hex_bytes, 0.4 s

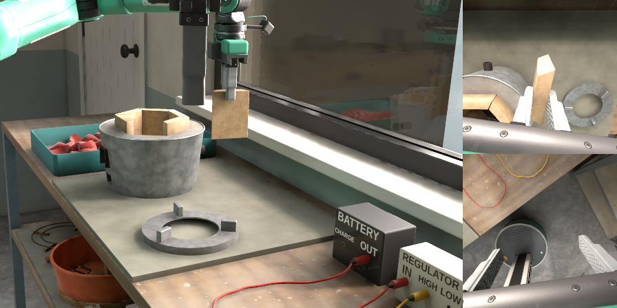R -36 108 639, 0 100 0, 7 0 -100, 110. L 1 258 1375, 0 100 0, 31 0 -95, 20. Base. Camera 507, 1 28 96, 100 -3 0

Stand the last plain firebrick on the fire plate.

8008008008008008000004266F05CC80A80C9E6FF0800800800
